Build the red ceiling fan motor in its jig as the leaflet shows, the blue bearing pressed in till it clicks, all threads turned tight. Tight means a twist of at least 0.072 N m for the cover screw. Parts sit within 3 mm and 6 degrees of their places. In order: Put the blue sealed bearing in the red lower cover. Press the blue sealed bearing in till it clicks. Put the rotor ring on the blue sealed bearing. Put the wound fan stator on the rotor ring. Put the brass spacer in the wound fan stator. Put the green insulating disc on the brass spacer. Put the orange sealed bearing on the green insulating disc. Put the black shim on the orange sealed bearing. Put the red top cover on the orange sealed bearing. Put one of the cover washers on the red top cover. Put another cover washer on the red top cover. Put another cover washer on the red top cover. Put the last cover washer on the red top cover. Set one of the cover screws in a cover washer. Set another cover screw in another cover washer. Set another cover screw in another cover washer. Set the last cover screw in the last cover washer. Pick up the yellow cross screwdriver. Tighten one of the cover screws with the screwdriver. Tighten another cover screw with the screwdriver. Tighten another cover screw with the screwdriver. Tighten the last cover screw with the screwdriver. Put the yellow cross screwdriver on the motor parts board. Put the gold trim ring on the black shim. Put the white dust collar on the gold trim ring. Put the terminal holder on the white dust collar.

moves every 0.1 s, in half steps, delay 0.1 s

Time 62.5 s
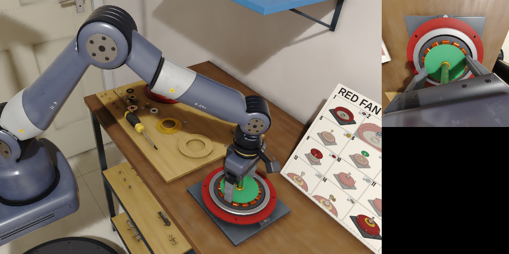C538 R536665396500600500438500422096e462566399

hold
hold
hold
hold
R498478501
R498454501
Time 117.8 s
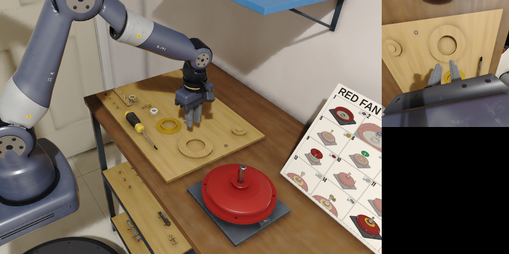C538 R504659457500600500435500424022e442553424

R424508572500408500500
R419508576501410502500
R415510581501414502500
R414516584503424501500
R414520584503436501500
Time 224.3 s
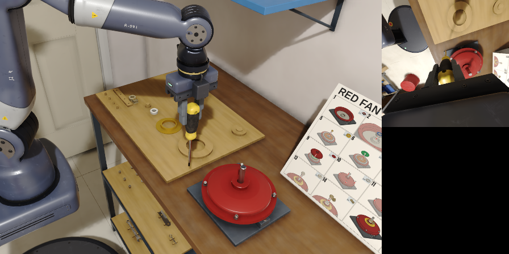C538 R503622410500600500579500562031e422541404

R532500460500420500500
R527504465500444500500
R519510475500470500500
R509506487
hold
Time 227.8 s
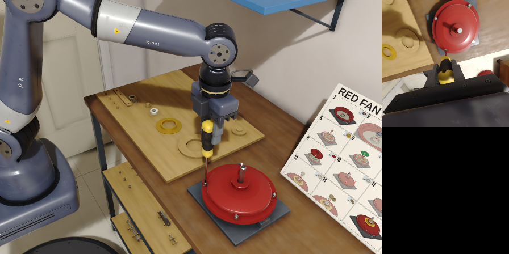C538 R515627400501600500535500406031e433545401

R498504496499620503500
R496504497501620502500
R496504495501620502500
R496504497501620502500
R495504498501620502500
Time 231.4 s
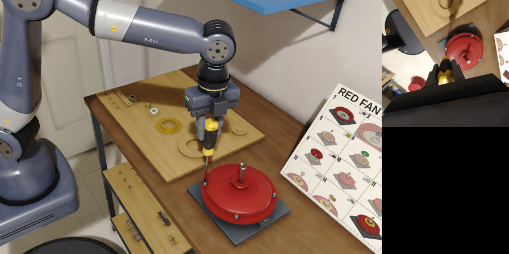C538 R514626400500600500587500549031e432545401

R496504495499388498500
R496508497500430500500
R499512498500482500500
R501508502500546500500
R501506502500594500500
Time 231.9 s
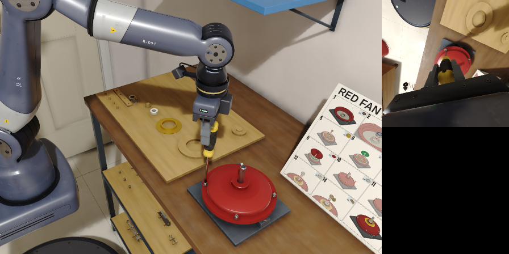C538 R513627400500600500531500595031e432545401

R502506504498618501500
R504506503498622501500
R504506500501622502500
R504506498500622500500
R504506498498622501500
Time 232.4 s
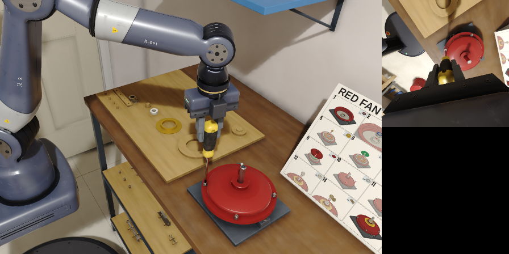C538 R514627401500600500597500525031e433545401

R504506498498620501500
R503506496498622501500
R503506496498622501500
R502506495501622502500
R502504495501622502500
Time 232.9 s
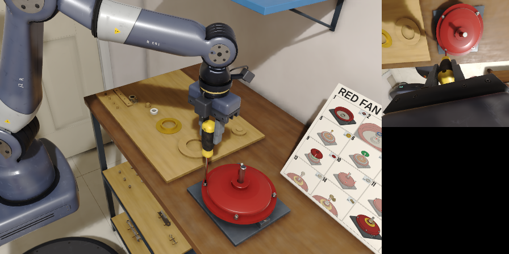C538 R515627400500600500565500424031e434546401

R500504496498622501500
R500504496498622501500
R497504495500620500500
R497504495500622500500
R496504495500622500500
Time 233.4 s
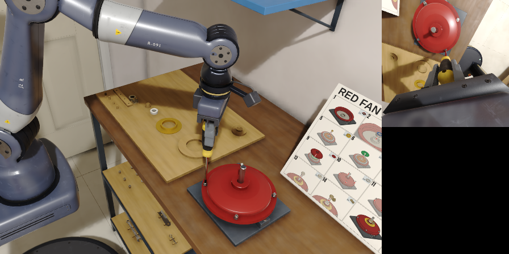C538 R515628399500600500459500409031e434546401

R496504495500622500500
R495504498498622501500
R495504498499622503500
R495504498500620500500
R494504501500612500500
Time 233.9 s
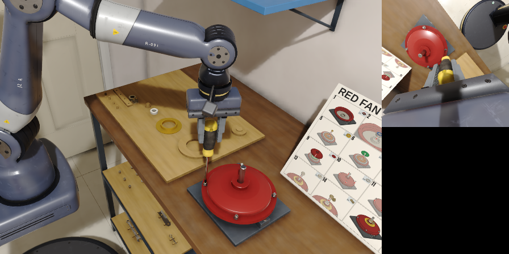C538 R514628398500600500400500498031e433545400

R496504502498570501500
R498504501498528501500
hold
R499504498500502500500
hold
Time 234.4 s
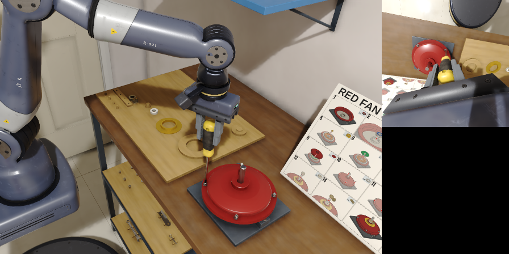C538 R514628399500600500413500550031e432545401

R499496498
R500490500500492500500
R502488499500450500500
R502494499500406500500
R502498499500386500500
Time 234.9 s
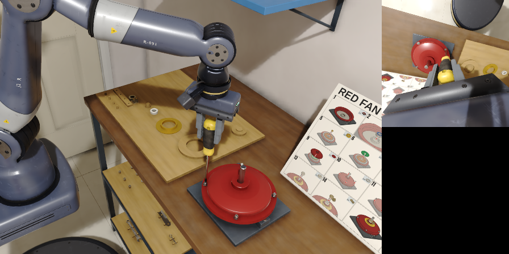C538 R514626398500600500406500535031e432545400

R504498500499382498500
R505498502501382497500
R504500503502380499500
R501500502500382500500
R502498504500382500500
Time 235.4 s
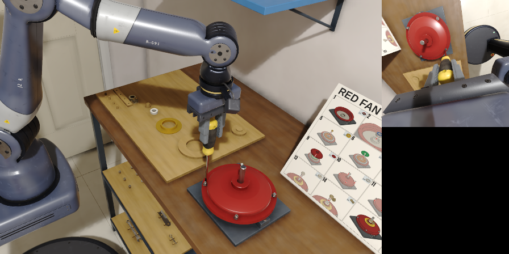C538 R515626399500600500426500433031e433545401

R500498504500380500500
R498500505500380500500
R497500504500380500500
R497498504502382499500
R497498504502380499500
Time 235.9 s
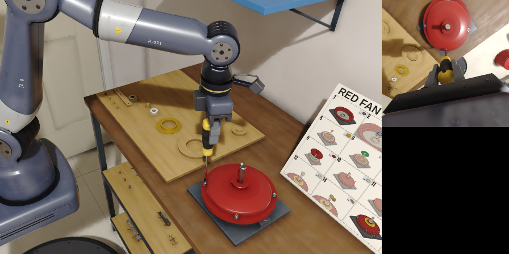C538 R515626400499600500529500404031e434546401

R495498503499382498500
R494500501499380498500
R494498501502380499500
R496498500502380499500
R495498498499382498500
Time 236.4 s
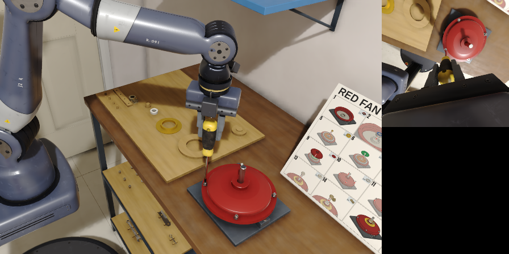C538 R514626401500600500600500496031e433545401

R495498498499382498500
R495498498500382500500
R496500495500380500500
R496504495502390499500
R496508497502430499500
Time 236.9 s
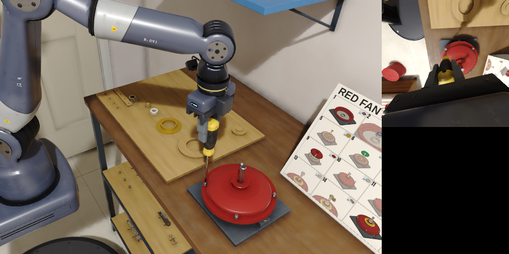C538 R513626400500600500557500582031e432545401

R497512499500482500500
R501508502500544500500
R501508502498594501500
R502508504498616501500
R504506503498620501500
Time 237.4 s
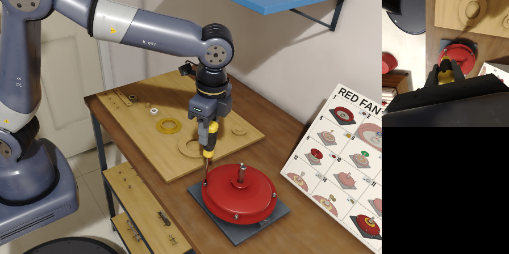C538 R513628400500600500561500579031e432545401

R504506500501622502500
R504506500501622502500
R504506498498620501500
R504506498498622501500
R503506496500622500500
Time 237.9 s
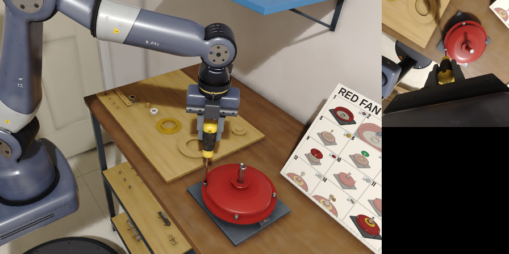C538 R514628401500600500598500480031e433545401

R503506496500620500500
R502506495499620503500
R502506495499622503500
R499504494500622500500
R497504495498620501500
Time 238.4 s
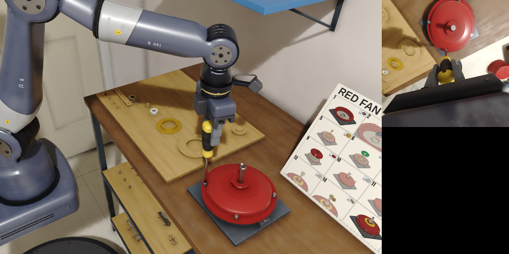C538 R515628400500600500524500403031e434546401

R497504495499620503500
R497504495499620503500
R496504495498622501500
R494504496498622501500
R494504496500622500500
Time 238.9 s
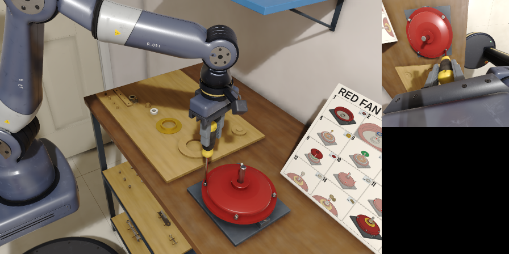C538 R515628399500600500423500436031e434546401

R495504498501622502500
R496504500499622503500
R496504500498612501500
R496504500500570500500
R497504499500528500500
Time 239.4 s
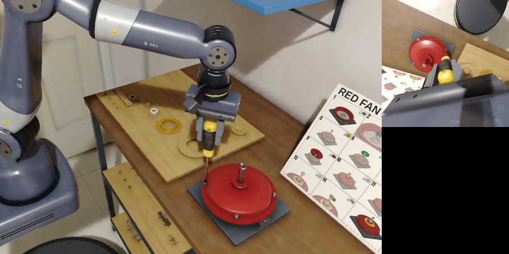C538 R514628398500600500411500545031e432545400

hold
hold
R500496500
R500490500498492501500
R502488499500450500500
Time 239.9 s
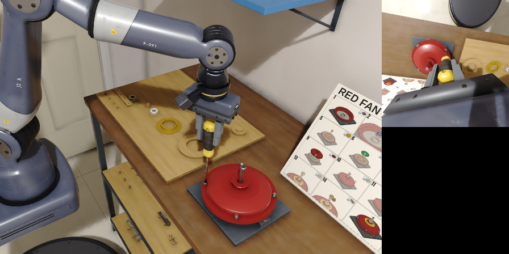C538 R514627398500600500412500548031e432545401

R502494499500406500500
R504498498500386500500
R504498500502382499500
R503498501502380499500
R502500504501380497500
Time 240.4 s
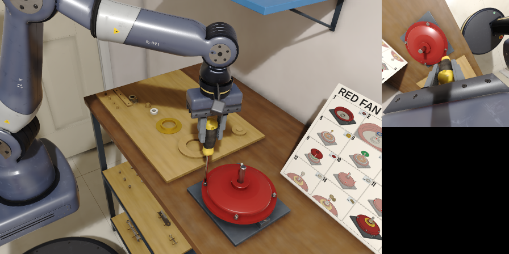C538 R515626398500600500408500461031e433545400

R502500504499382498500
R502498504500380500500
R500498504500380500500
R500500504500382500500
R497500504500382500500
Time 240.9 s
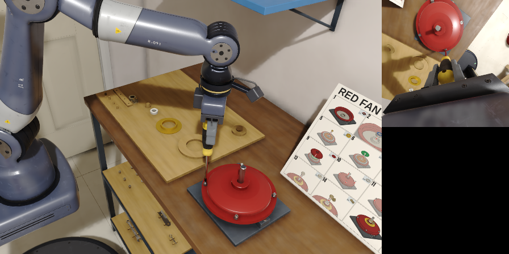C538 R515626400500600500506500400031e434546401

R497498504502380499500
R495498504502382499500
R495498503499380498500
R496500500499380498500
R496498500500380500500
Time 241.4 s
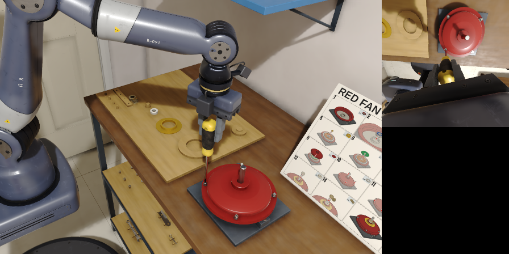C538 R515626401500600500588500453031e433545401

R494498501500380500500
R494498501502382499500
R495498498502380499500
R496500495499382498500
R496500495499380498500
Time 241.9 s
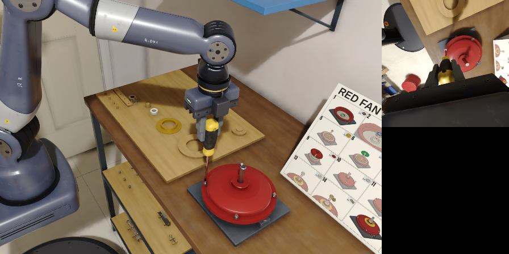C538 R514626400500600500581500559031e432545401

R496502495500388500500
R496508497500430500500
R499512498500482500500
R500508500500546500500
R501508502500596500500
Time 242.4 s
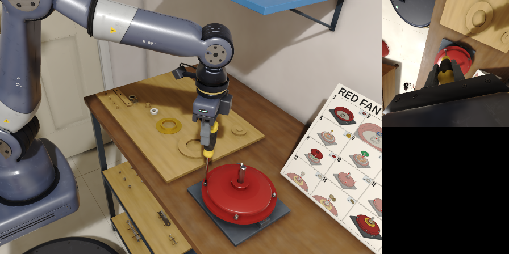C538 R513627400500600500535500594031e432545401

R502506504498616501500
R504506503499620503500
R503506501501622502500
R503506501500622500500
R504506500498620501500
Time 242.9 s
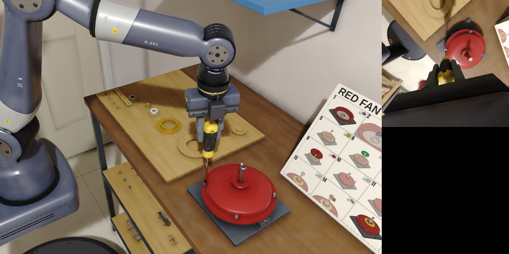C538 R514628401500600500600500502031e433545401

R505506497499620503500
R505506496501620502500
R503506496500622500500
R500504496498622501500
R502504495498622501500
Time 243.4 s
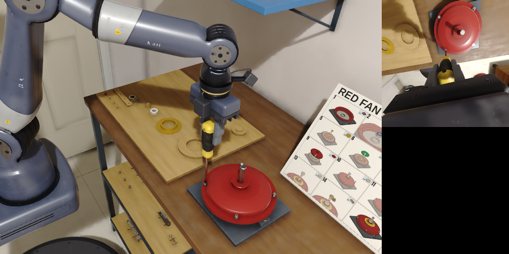C538 R515628400500600500546500411031e434546401

R499504494500622500500
R499504494500622500500
R497504495498622501500
R498504496499622503500
R496504495499620503500
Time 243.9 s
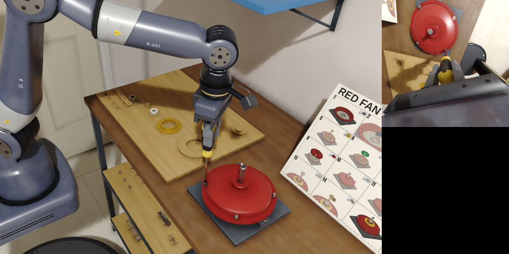C538 R515628399500600500448500414031e434546401

R496504495498620501500
R494504496498622501500
R495504498498622501500
R495504498498622501500
R496504500500612500500
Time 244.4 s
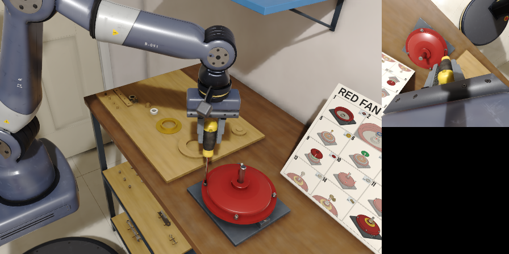C538 R514628398500600500400500509031e433545400

R496504500500572500500
hold
R500504500498506501500
hold
R499504498
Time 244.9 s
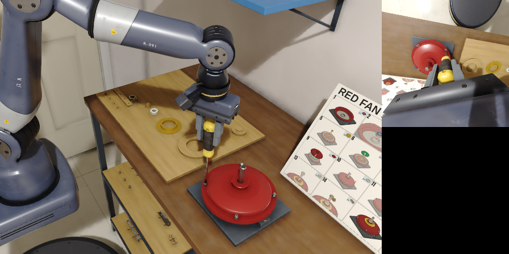C538 R514628399500600500413500550031e432545401

hold
R499496498
R499490498500492500500
R502488499500450500500
R502494499500406500500
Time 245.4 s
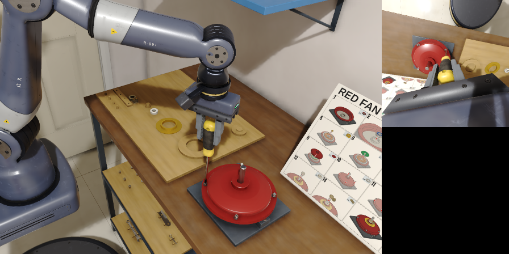C538 R514627398500600500410500543031e432545400

R503498501500386500500
R504498500500382500500
R503498501502380499500
R504500503502380499500
R502500504501380497500
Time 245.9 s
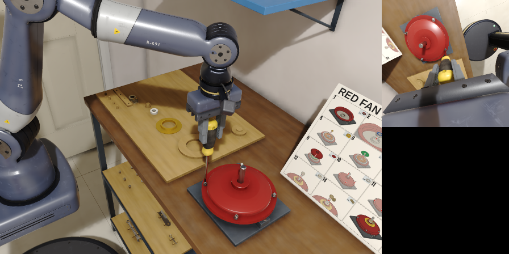C538 R515626399500600500419500441031e433545401

R502500504499382498500
R500498504500380500500
R500498504500380500500
R497498504502382499500
R495498504500380500500
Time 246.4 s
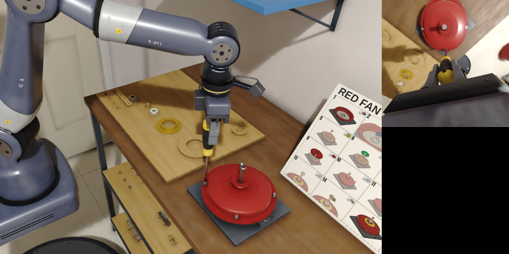C538 R515626400500600500517500401031e434546401

R495500503499380498500
R496500502501380497500
R496498502502380499500
R494498501500382500500
R494498501499382498500
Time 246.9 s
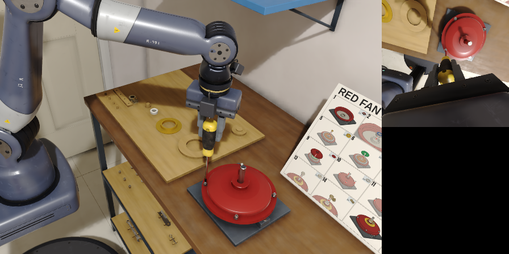C538 R514627401500600500596500473031e433545401

R495498498499380498500
R494498496500380500500
R494500496500382500500
R496500495502382499500
R498502496502390499500
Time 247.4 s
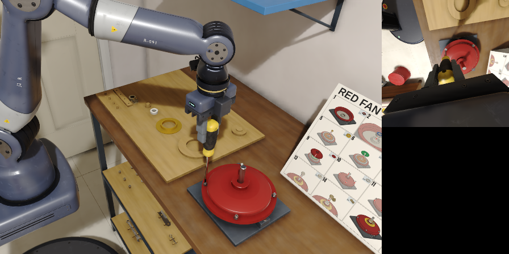C538 R513627400500600500566500575031e432545401

R498508496500430500500
R497512499499482498500
R499508503499544498500
R502508504498594501500
R504506503499616503500
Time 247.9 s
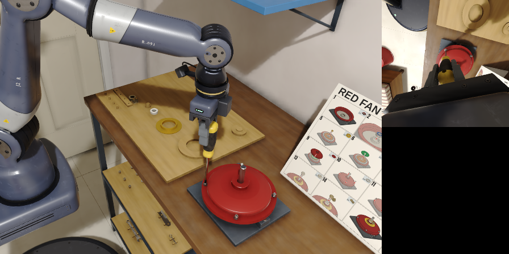C538 R513628400500600500551500586031e432545401

R503506501500622500500
R503506501500622500500
R504506500498622501500
R504506500499622503500
R504506498500622500500
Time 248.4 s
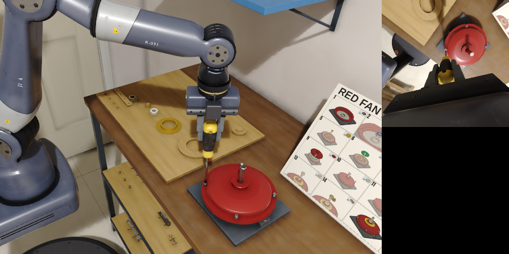C538 R514628401500600500600500491031e433545401

R503506496500622500500
R503506496500622500500
R502506495499622503500
R502504495498622501500
R499504494500622500500
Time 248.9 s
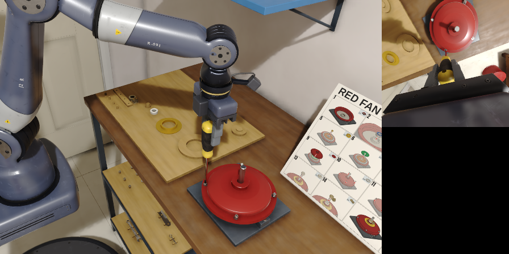C538 R515628400500600500535500406031e434546401

R499504494500622500500
R499504494499620503500
R497504495499622503500
R496504495498622501500
R494504496498622501500
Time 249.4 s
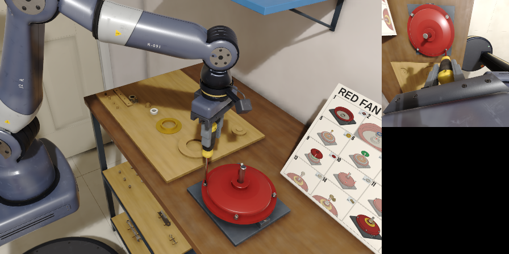C538 R515628399500600500423500436031e434546401

R495504498498622501500
R495504498498622501500
R495504498500622500500
R495504498500614500500
R496504500498572501500
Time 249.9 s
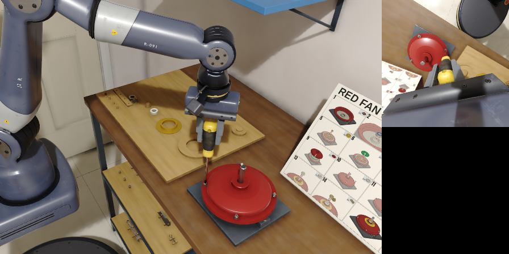C538 R514628398500600500405500530031e433545400

R498504501498528501500
hold
R499504498
R499502498
R499496498
R499490498500492500500
R502488499500452500500
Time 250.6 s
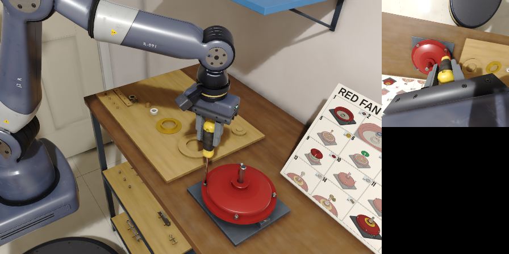C538 R514628398500600500413500550031e432545401

R504494498500406500500
R503498501500384500500
R503498501500382500500
R503498501500382500500
R503500501502382499500
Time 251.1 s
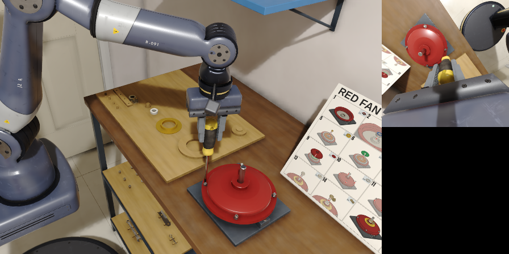C538 R515627398500600500408500461031e433545401

R502500504502382499500
R502498504501382497500
R500498504499378498500
R500498504500382500500
R498500505500380500500
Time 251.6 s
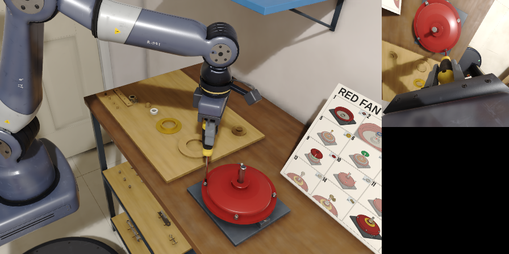C538 R515627399500600500496500400031e434546401

R497500504500382500500
R495498503500382500500
R495498503502380499500
R495498503502380499500
R496498500499382498500
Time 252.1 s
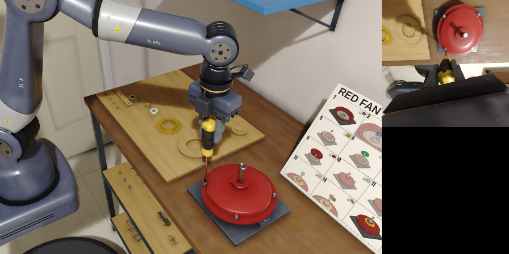C538 R515627401500600500582500443031e433545401

R495500498499380498500
R495500498500382500500
R495498498500380500500
R495498498502380499500
R494500496502380499500
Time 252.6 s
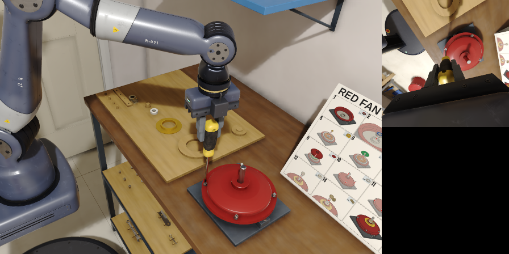C538 R514627400500600500581500559031e432545401

R496502495499388498500
R498508496499430498500
R499512498500484500500
R500508500500546500500
R501508502500594500500
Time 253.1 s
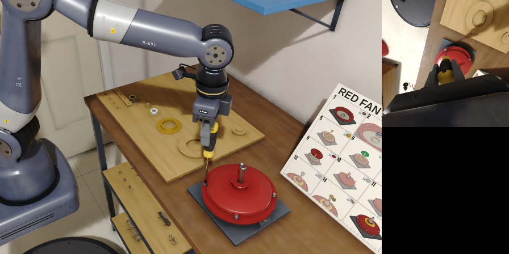C538 R513628400500600500536500593031e432545401

R502506504499616503500
R504506503499620503500
R503506501498620501500
R503506501500622500500
R504506498500622500500
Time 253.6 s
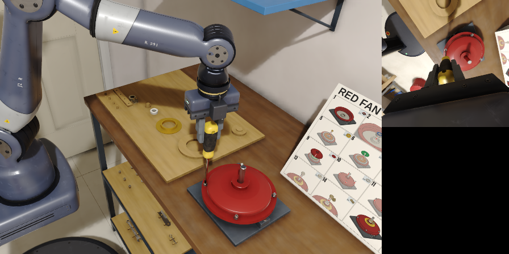C538 R514628401500600500597500525031e433545401

R504506498501622502500
R505504497501622502500
R504504498498620501500
R503504496498620501500
R502504495500620500500
